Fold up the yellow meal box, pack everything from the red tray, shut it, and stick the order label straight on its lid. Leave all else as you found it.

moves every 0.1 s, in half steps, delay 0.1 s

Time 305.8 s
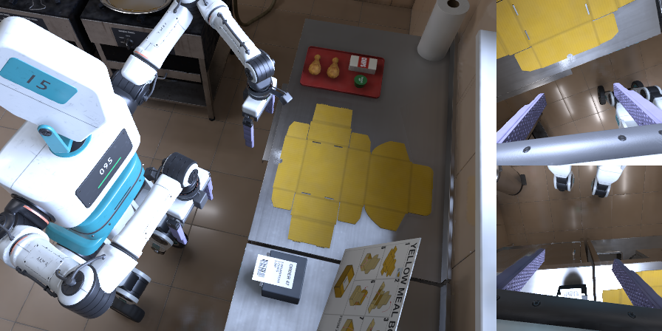C561 R459778365500600500545500589128e418717303 L503788444500600500455500411128e459714504

hold
B500500502
B500500508
B500500516
B500500524
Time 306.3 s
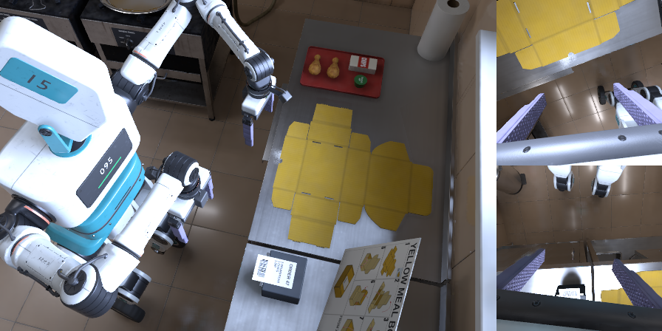C561 R460778367500600500543500590128e419717303 L502788446500600500457500410128e457714505

L499500502 B500500532
L499500502 B500500540
R499500502 B500500546
L499500502 B500500552
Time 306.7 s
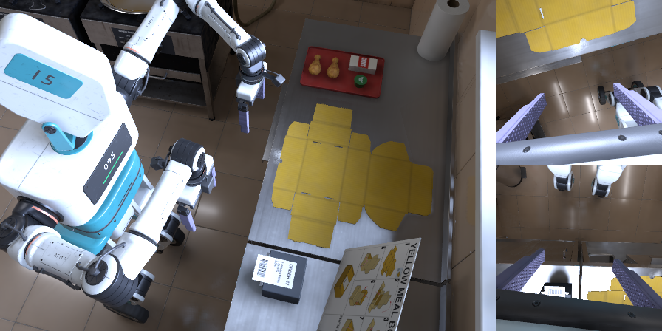C561 R464778378500600500532500595128e432717310 L496788462500600500468500405128e443714516

B500500558
B500500564
B500500569
R501500502 B500500573
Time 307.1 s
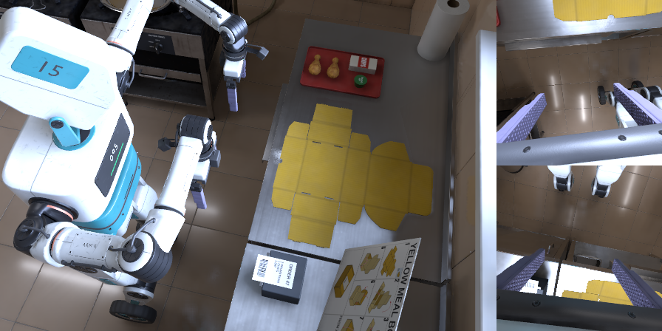C561 R467778393500600500515500599128e444717319 L484788482500600500485500401128e426714524

B500500575
L498500501 B500500578
B500500580
B500500580
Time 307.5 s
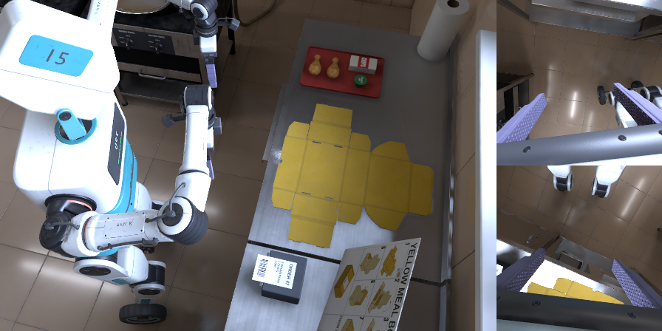C561 R466778416500600500491500600128e462717338 L461788506500600500509500400128e396715533

L500500500 B500500580
B500500580
B500500578
B500500576
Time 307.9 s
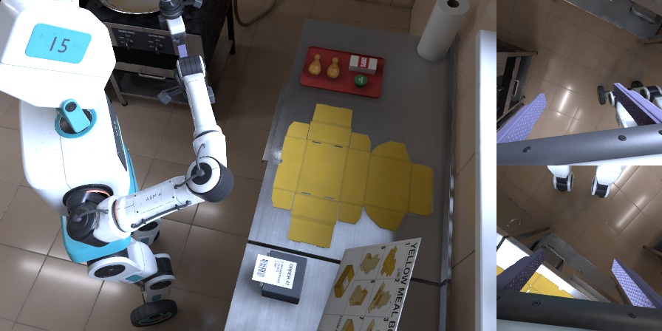C561 R460778438500600500467500594128e475717362 L433788524500600500533500406128e362715535

B500500573
B500500569
B500500564
R501500498 B500500559
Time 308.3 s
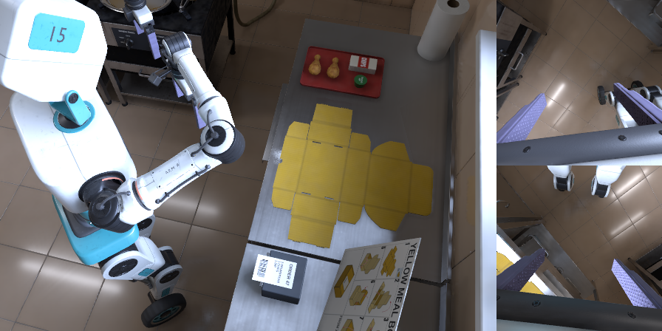C561 R449778457500600500447500585128e481717386 L404788534500600500553500415128e333715529

B500500553
L502500499 B500500547
B500500540
B500500533
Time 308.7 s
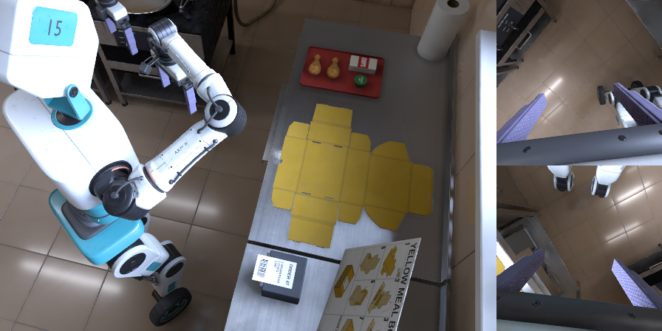C561 R440778468500600500434500575128e483717404 L383788537500600500566500425128e312715520

B500500525
B500500517
R502500499 L502500501 B500500509
B502500503
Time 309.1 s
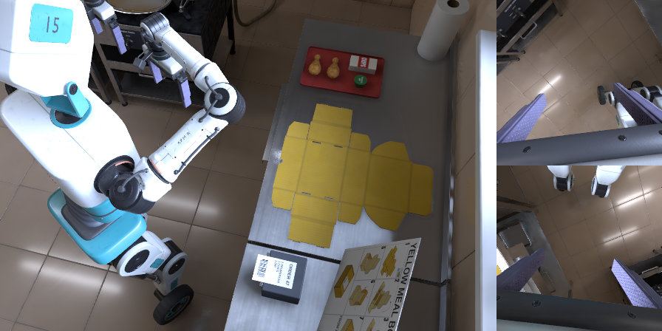C561 R435778472500600500429500570128e482717413 L374789538500600500571500430128e303714514

B509500500
B520500499
L503502503 B531500500
B540500500
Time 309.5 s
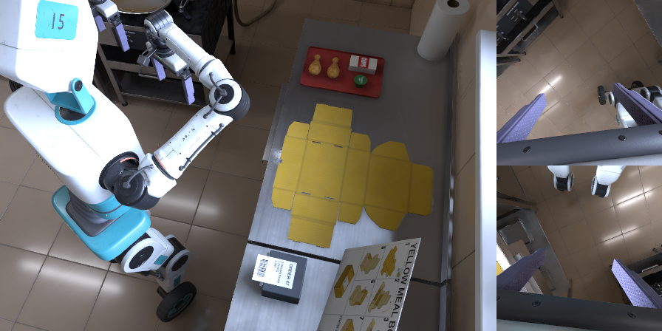C561 R441778478500600500429500570128e488717419 L379788543500600500571500430128e308714520

B548500500
B555500500
B560500500
B564500500
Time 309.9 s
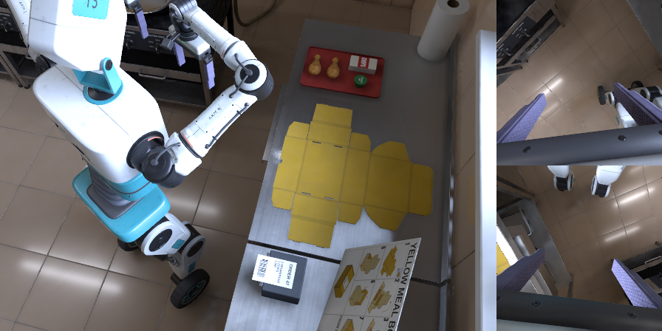C561 R455778492500600500429500570128e500717431 L394788558500600500571500430128e320714532

B565500500
B564500500
B561500500
B557500500
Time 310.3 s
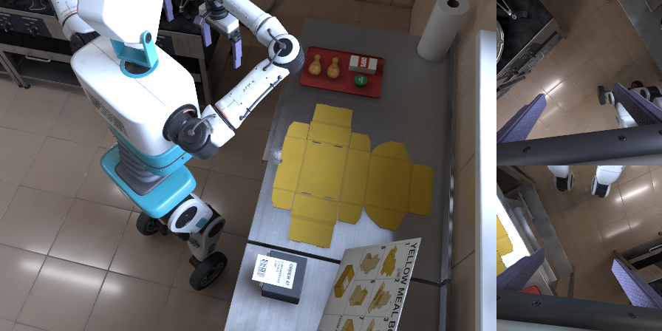C561 R478778515500600500429500570128e525717457 L417789581500600500571500430128e345714557

B551500500
B544500500
B535500500
B525500500
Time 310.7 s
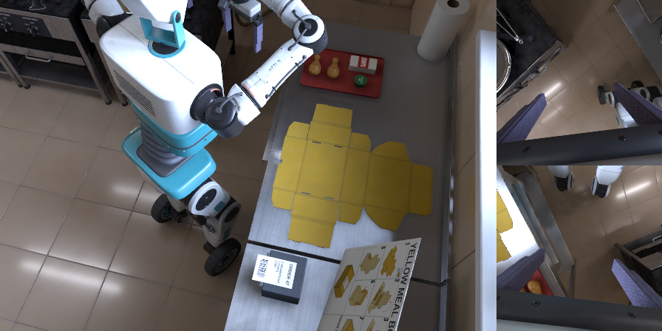C561 R491778528500600500429500570128e536717468 L430789594500600500571500430128e357714569

B515500500
B505500499
B500500494
B499500485
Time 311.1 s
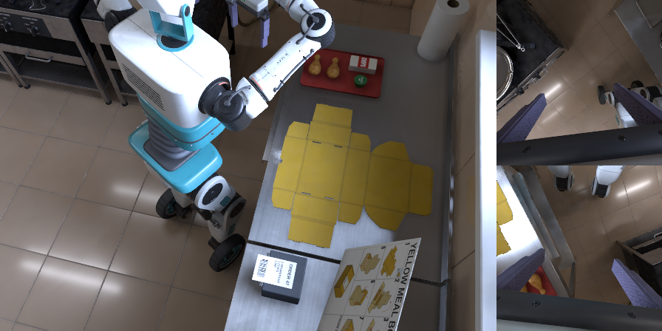C561 R495778532500600500429500571128e542717474 L434789598500600500571500429128e363714575

B500500476
B500500467
R502500499 L502500501 B501500458
B501500450
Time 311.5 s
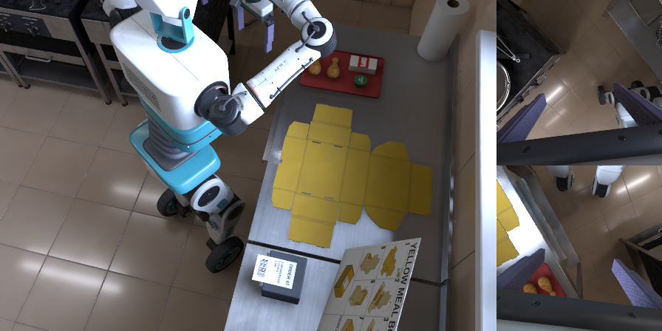C561 R501778526500600500435500576128e542717466 L445789597500600500565500424128e370714579

L502500499 B500500444
L502500499 B500500438
B500500432
B500500428
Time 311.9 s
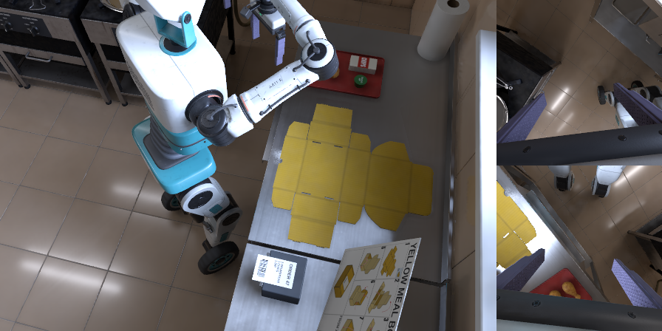C561 R513778511500600500453500588128e540717441 L473789592500600500547500412128e399714590

L502500501 B500500425
B500500422
B500500421
B500500421
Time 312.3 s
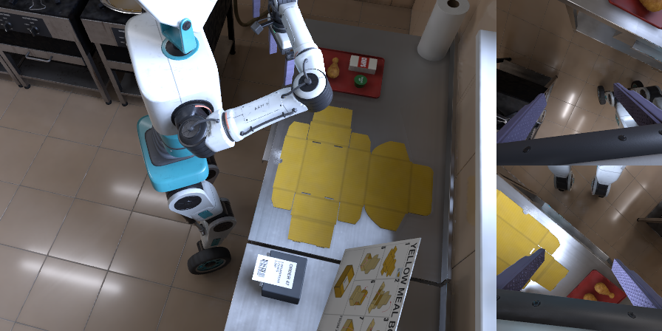C561 R522778490500600500475500597128e532717416 L504789578500600500525500403128e431714595

B500500422
B500500424
B500500428
B500500432
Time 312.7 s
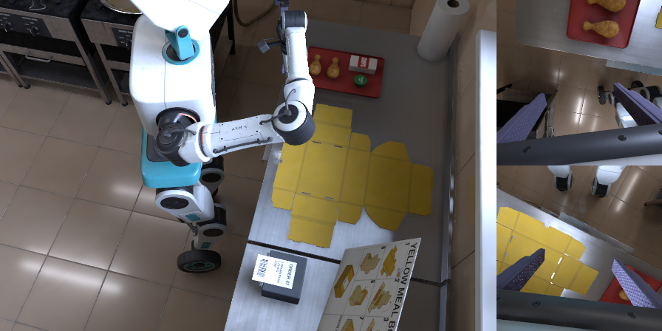C561 R526778471500600500496500600128e522717399 L526789561500600500504500400128e455713593

B500500437
B500500443
B500500450
L499500502 B500500457
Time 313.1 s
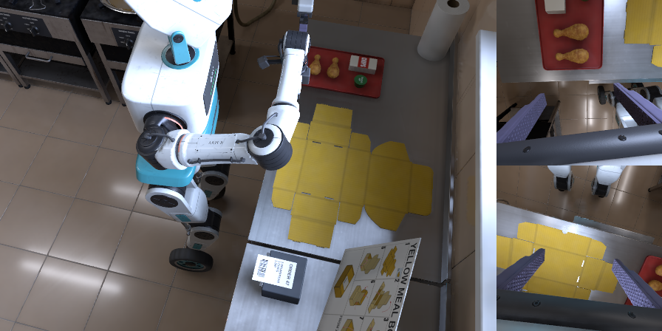C561 R526778453500600500515500599128e508717383 L543789542500600500485500401128e480713586

B500500466
B500500475
R499500502 L498500501 B500500484
B500500492
